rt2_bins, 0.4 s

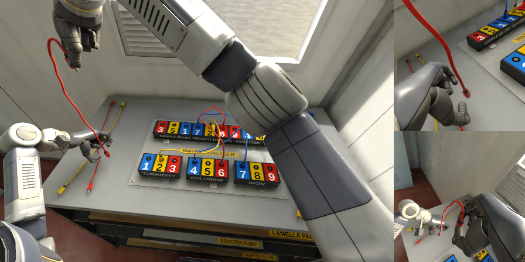R 436 300 1210, -21 27 -94, 79 61 0, 2, tips 17 34 107, 19 57 110, 6 45 62, -10 43 56, -22 42 51. L 462 381 855, -3 -34 -94, -97 22 -4, 24, tips 16 -19 106, 17 -74 107, 6 -43 74, -10 -41 66, -21 -39 59. Base. Camera 113 10 1386, 68 6 -73, 9 -100 0

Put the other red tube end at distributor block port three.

0 128 128 128 128 128 128 255 128 128 128 128 128 128 128 128 128 128 128 128 128 128 128 127 125 127 128 128 128 207 129 126 128 129 131 128 128 127 128 128 129 129 129 128 128 128 128 128
